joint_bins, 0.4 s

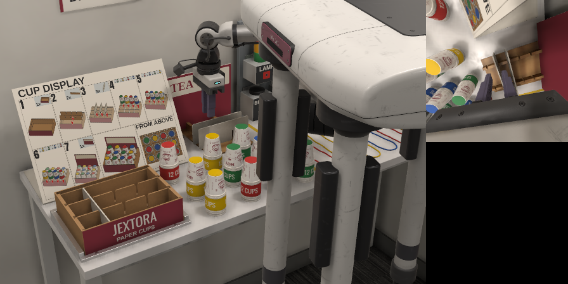R joints 35 99 -92 106 -82 85 -32, 706 153 123, 1 1 -100, 98 21 1, 22. Torso joints 631. Base. Camera -855 524 869, 86 -21 -47, -25 -97 -1

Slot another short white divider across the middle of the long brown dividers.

134 126 128 123 128 129 107 51 128 128 128 128
